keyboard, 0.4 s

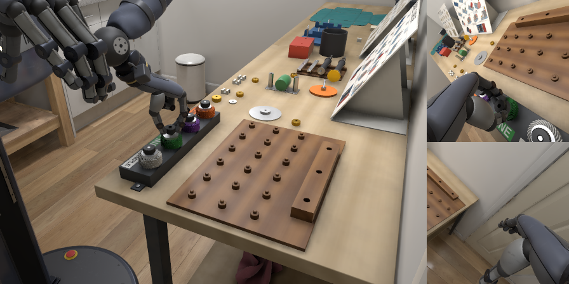R -169 140 369, 0 100 0, 96 0 -27, 96, tips 15 -12 123, 21 106 124, 4 106 125, -13 107 122, -28 104 102. L -98 392 724, 0 100 0, -85 0 -53, 17, tips 15 -28 124, 25 -60 126, 6 -62 125, -10 -43 56, -22 -42 51. Base. Camera 472, 0 51 86, 100 1 0

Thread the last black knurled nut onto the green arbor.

L> f1 e28 x15 thumb 0 1 1
